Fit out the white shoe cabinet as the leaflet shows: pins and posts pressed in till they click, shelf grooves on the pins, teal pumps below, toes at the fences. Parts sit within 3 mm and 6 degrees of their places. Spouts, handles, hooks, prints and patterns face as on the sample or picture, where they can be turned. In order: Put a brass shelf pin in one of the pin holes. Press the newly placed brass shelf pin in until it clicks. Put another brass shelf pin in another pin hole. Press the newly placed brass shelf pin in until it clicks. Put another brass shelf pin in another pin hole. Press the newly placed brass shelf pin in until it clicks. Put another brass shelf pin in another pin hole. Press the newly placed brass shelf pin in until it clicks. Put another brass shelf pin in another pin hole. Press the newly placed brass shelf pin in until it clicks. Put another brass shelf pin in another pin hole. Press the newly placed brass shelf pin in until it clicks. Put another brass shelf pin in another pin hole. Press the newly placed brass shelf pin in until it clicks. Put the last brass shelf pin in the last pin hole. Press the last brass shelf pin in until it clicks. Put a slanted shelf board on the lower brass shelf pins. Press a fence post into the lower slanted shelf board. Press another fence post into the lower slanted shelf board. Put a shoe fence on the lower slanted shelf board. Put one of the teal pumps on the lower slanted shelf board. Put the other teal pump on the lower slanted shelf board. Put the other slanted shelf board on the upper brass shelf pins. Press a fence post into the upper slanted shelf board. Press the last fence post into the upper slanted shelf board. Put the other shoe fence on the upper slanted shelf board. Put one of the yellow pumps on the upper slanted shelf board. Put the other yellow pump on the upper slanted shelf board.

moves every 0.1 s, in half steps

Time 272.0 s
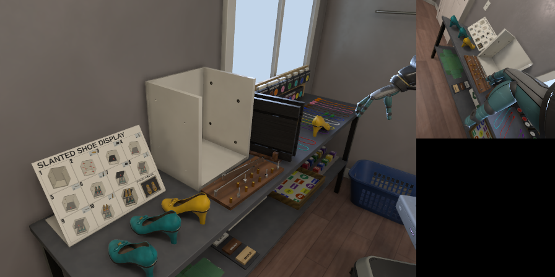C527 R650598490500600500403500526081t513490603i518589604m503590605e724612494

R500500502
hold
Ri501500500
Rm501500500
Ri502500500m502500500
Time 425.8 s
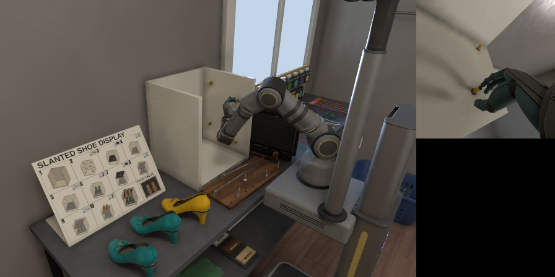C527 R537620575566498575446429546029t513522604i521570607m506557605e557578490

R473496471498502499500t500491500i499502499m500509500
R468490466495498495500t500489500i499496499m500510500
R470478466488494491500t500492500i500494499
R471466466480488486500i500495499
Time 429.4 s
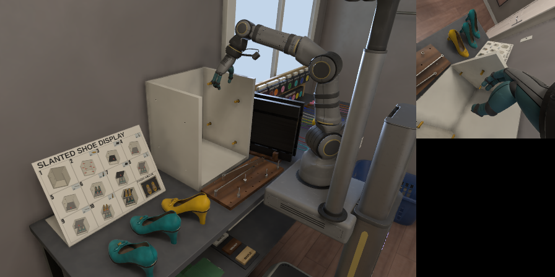C527 R519583534503592540421527445044t513511604i520568605m506567605e596555488

R511476475473468492500
R509480477478474493500
R507484484484480493500
R506488488489484496500
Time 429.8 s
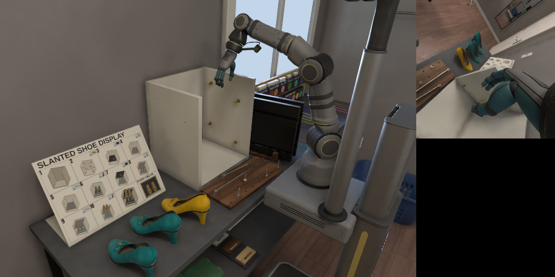C527 R520580529502596528432522430044t513511604i520568605m506567605e590557489

R504492493491490498500
R503496497
hold
hold
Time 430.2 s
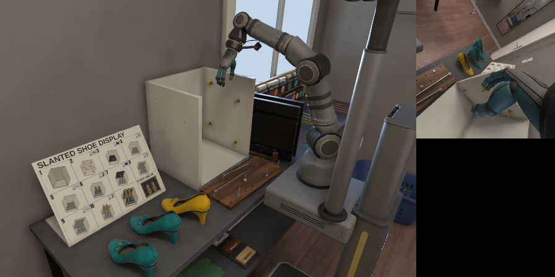C527 R521579528501597525435520426044t513511604i520568605m506567605e588557489

hold
hold
B499495500
B497485500
B495473500
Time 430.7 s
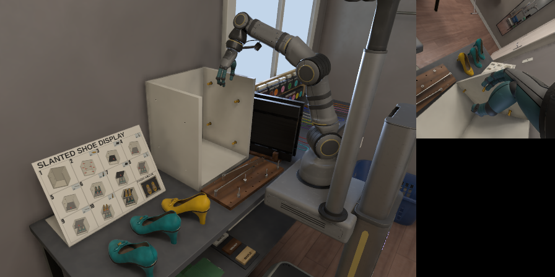C527 R522579529502597525435520426044t513511604i520568605m506567605e590557491

R506498507500500500500 B493463501
B492454501
B490446501
B489439500
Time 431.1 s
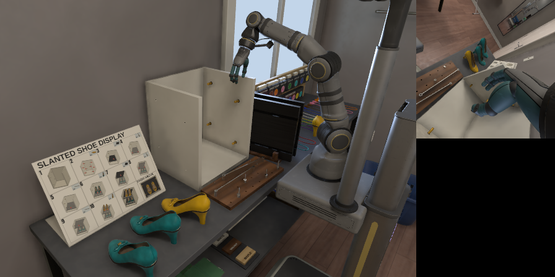C527 R536579541502597525436520426044t513511604i520568605m506567605e604557502

B488434501
B488431501
B487430501
B487431501
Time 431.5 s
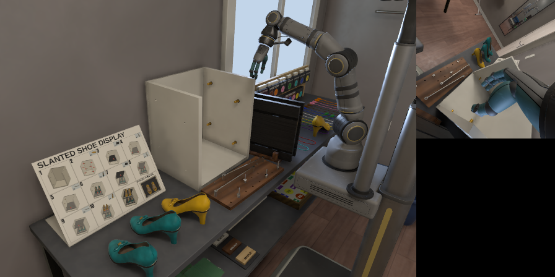C527 R559579558502597525436520426044t513511604i520568605m506567605e626557520

B488434501
B489439501
B490445501
B491453501
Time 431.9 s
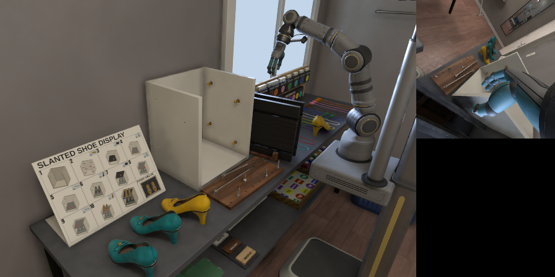C527 R579579575501597525436520426044t513511604i520568605m506567605e646557536

B493462500
B495472500
B497483500
hold
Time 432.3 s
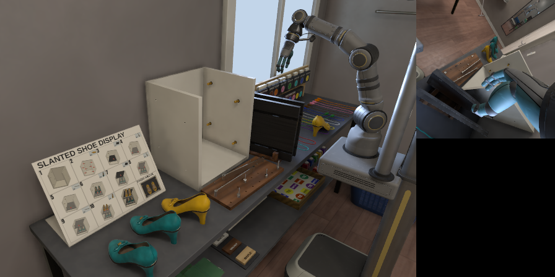C527 R589579583501597525436520426044t513511604i520568605m506567605e656557544

hold
hold
hold
hold
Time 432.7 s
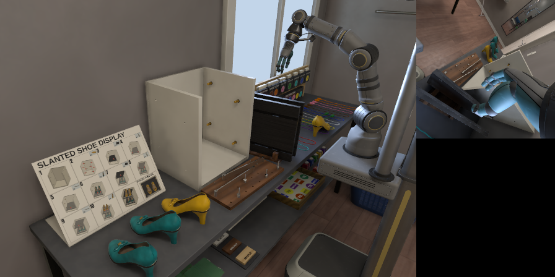C527 R589579582502597525436520426044t513511604i520568605m506567605e656557544

R497506503
R490516502
R484526504500500498500
R481534505499498496500
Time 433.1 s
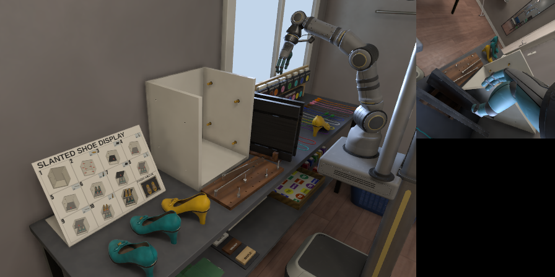C527 R588581583502597525436520426044t513511604i520568605m506567605e656558544

R473548506
R463562509497496495500
R454580513490492492500
R447592519486488491500
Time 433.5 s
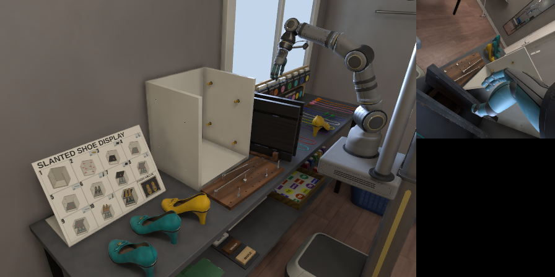C527 R583589583504597523438521424044t513511604i520568605m506567605e651559545

R447594520481484490500
R451588520480484492500
R464574514485488495500
R478560509489492498500
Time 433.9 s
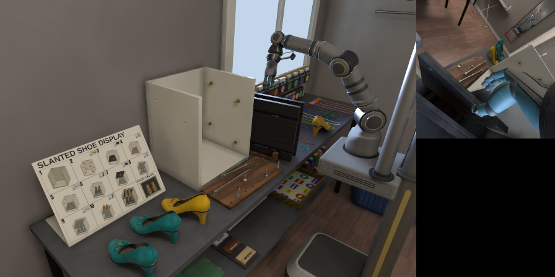C527 R575603586508599514445516418044t513511604i520568605m506567605e640566550

R491544504494496499500
R497534503
R500522502
hold
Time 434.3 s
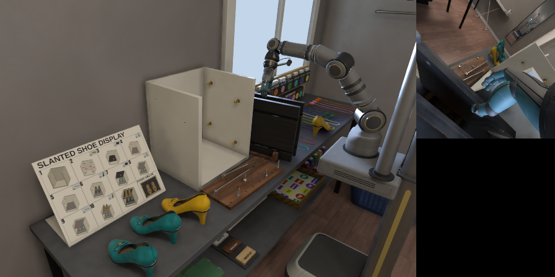C527 R574610586508599512447514416044t513511604i520568605m506567605e638568551

hold
hold
hold
R499510502
R499524502
